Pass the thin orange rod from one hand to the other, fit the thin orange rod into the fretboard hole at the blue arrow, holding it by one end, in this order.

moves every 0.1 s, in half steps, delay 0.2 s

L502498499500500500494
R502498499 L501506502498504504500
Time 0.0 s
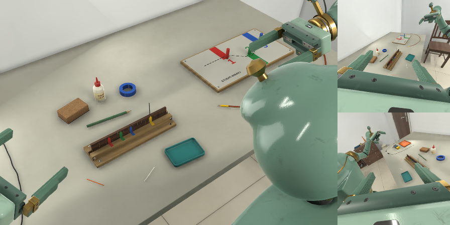C545 R555613412412529462466516592110e645648401 L446615347543520588584528453110e437649243

L501516509495508511494
L502526513490512517500
L504530517487516521494
L503534519487520523500
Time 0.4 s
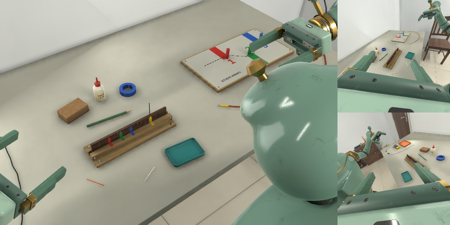C545 R555613412412529462466516592110e645648401 L446618348546526585579531448098e435645244

L503538522486520526495
L502538521486518526500e477436520
L501536519486518526500
L501536519485518524494
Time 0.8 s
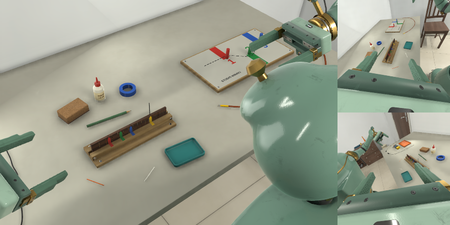C545 R555613412412529462466516592110e645647401 L447627353551545573562539432087e430631246

L503540522485520524500
L506540523486520526494
L506538523485520527500
L506538523485520527495
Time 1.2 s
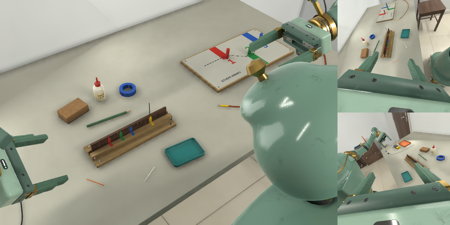C545 R555613412412529462466517592110e645647401 L447635358551561560544542421075e426634259

L504538524485520527500
L504540524485520527494
L503538522485520527500
L505538521485520527494
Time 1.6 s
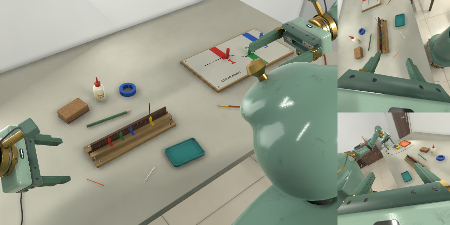C545 R555613412412529462466517592110e645647401 L448642363547575547526539412064e424634272

L506540523485522527500
L504540524485522527495
L503538522485520527500
L505538521486520529494
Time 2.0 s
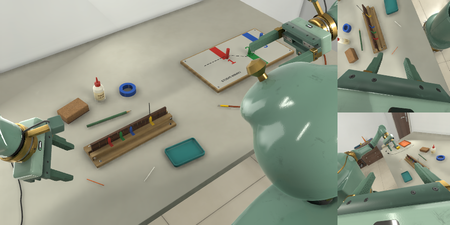C545 R555613412412529462466517592110e645647401 L448651368537587532505532405053e424632284

L505538521487520528500
L505540521485520527494
L505538521485520527500
L505538521486520526495
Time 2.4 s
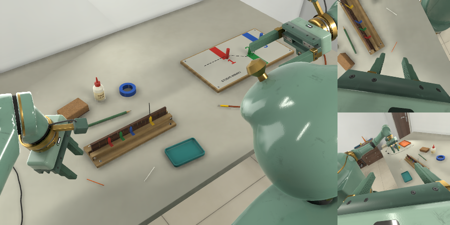C545 R555613412412529462466516592110e645647401 L449661373520597516483519403041e425629295

L505536518488518525500
L504534517488516522500
L505528514489516519500
L503526512491512516500
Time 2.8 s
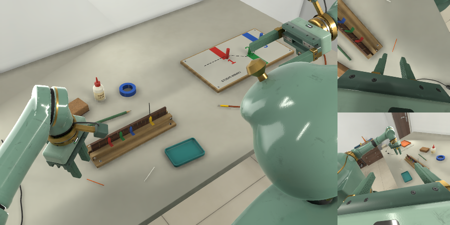C545 R555613412412529462466516592110e645647401 L450668377506600506470508405036e428626305

L504526509495508511500
L503522508497504507500
hold
hold
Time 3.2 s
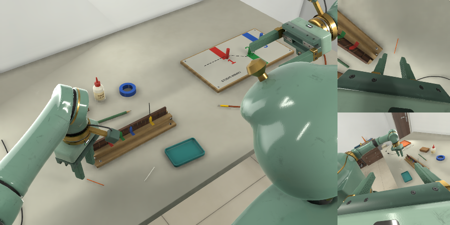C545 R555613412412529462466517592110e645647401 L451673379498600501463500407036e430626310

L500498500
hold
L501504497
L501516494
L502528492500500500488
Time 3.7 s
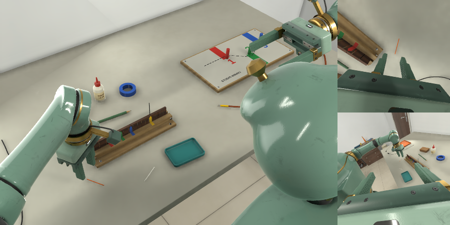C545 R555613412412529462466517592110e645647401 L451674379498600501463500407036e430626310

L501532494
L499528496500498500477
L501522497
L501514497
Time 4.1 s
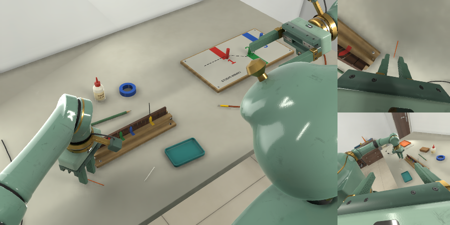C545 R555613412412529462466517592110e645647401 L451680378498600501463500407013e430630309

L502506499
hold
hold
L502502499500500500487
hold
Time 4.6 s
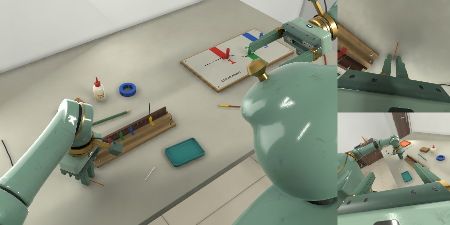C545 R555613412412529462466516592110e645647401 L451682378498600501464500407013e431631309

hold
hold
R493502497497502499500 L499496498
R477506491492510496500 L499480498
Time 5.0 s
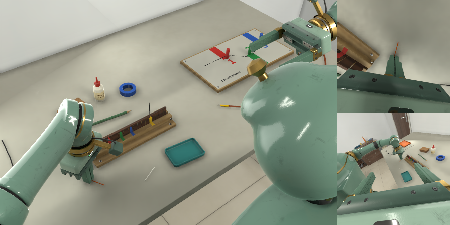C545 R555613412412529462466516592110e645647401 L451682378498600501464500407001e431631309

R459510486487518492500 L500464500501496497500e497490499
R448512484483524490500 L502460499503486491500
R440516483481526489500 L504464499505478487500
R438518479478528488500 L508462502506474484500
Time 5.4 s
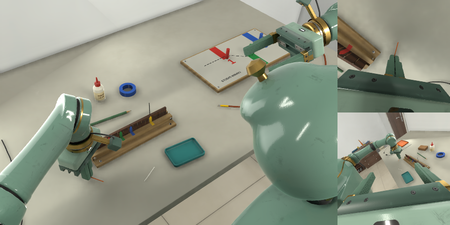C545 R547615410410530470477526594110e643649402 L451676378501600502468502405001e430629308

R438518479478528488500 L514460503507472481500
R438518479478530488500 L515460504505470479500
R436518480478530488482 L518462505507470478500
R436518480478530488500e445500522 L523462506507470478500
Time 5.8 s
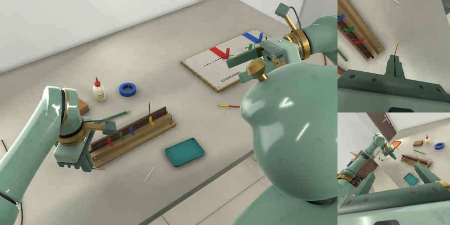C545 R534619406408535483499542591110e637649405 L453668379513599507488509401001e429630306

R438518479478528488467 L528464505505470479500
R438518479477528487500 L532466508507470481500
R438518479477530487482 L533470509508472480500
R437518478478530486500 L536472510507470478500
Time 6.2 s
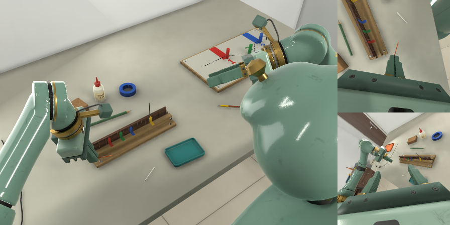C545 R521624402409541495521555581076e625648410 L459661380525596516512513402001e429632305

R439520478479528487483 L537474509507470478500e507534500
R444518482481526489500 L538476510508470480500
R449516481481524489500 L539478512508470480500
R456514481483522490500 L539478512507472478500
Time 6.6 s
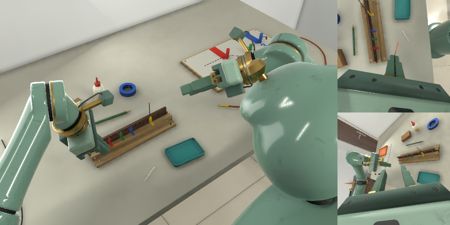C545 R506628398414550507543565563041e608646414 L467655383535589529538515409001e430638305

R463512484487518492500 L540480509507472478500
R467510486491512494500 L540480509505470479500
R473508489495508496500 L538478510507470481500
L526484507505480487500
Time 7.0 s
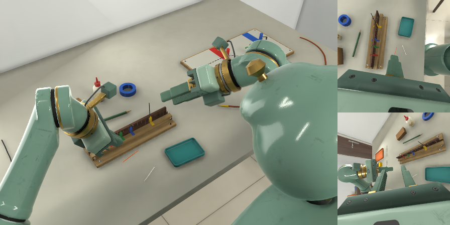C545 R499631395418556512553567552041e596643415 L474651385540583539556512418000e433645305

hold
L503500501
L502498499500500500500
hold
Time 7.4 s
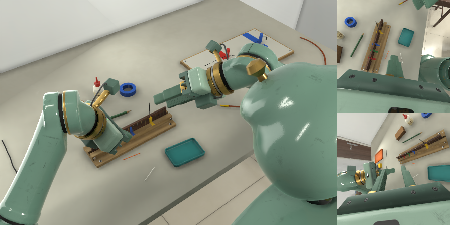C545 R497631394418556513554567551041e594642415 L478649386541579545564510424000e434647305

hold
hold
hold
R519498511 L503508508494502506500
